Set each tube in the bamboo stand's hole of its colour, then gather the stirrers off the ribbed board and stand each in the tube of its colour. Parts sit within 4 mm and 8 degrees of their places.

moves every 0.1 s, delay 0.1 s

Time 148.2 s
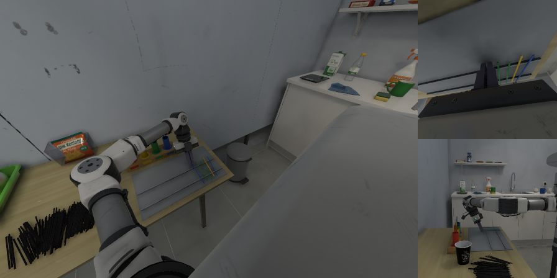C540 R480633365519592466587500550003e426573305

R490460508515499511500
R489459509516499511500
R487460511516499511500
R485460511516498511500
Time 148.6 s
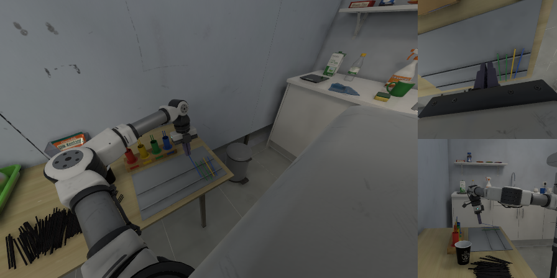C540 R475615369504599490586502552003e424559299

R484460512516498511500
R484460512516499511500
R483462513516499511500
R482463513516499511500e498482487
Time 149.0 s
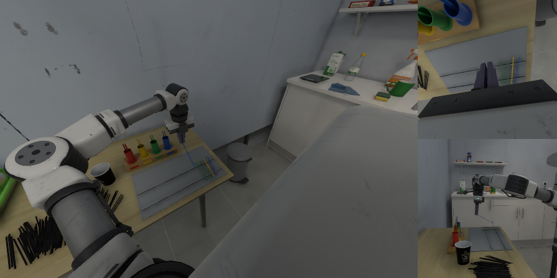C540 R468599374488599513584503554003e423547293

R481465513516499511500e496491489
R481466514516498511500e496493490
R481468514516498511500e495498492
R481470513516499511500e495500492
